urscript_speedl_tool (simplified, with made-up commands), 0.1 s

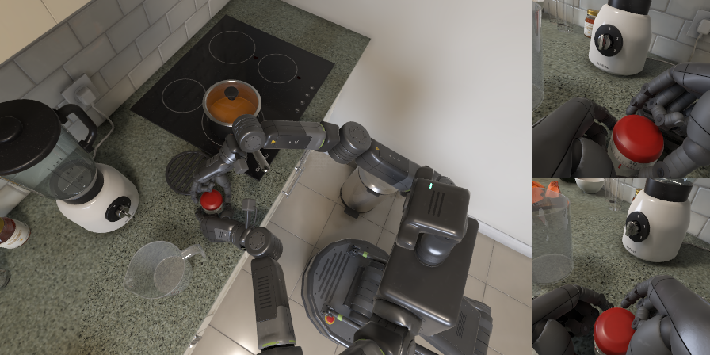R -107 721 261, 2 88 -47, -100 0 -4, 47, tips 15 4 124, 15 89 126, 6 44 74, -10 40 66, -22 39 60. L -104 754 248, -18 65 73, 97 1 23, 35, tips 16 -13 124, 15 -81 125, 6 -45 63, -10 -43 56, -22 -41 51. Camera 775, 6 91 42, 100 -6 0

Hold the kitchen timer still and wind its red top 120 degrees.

right: speedl(in_tool([0.000, 0.000, 0.000, 0.00, 0.00, 0.00]), a=5)
right: rq_move(132)
right: set_thumb([0.000, 0.014, 0.000])
right: set_index([0.000, -0.010, 0.000])
right: set_middle([0.000, 0.000, 0.000])
right: set_ring([0.000, 0.000, 0.000])
right: set_little([0.000, 0.000, 0.000])
left: speedl(in_tool([0.000, 0.000, 0.000, 0.00, 0.00, 0.00]), a=5)
left: rq_move(202)
left: set_thumb([0.000, 0.000, 0.000])
left: set_index([0.000, 0.000, 0.000])
left: set_middle([0.000, 0.000, 0.000])
left: set_ring([0.000, 0.000, 0.000])
left: set_little([0.000, 0.000, 0.000])
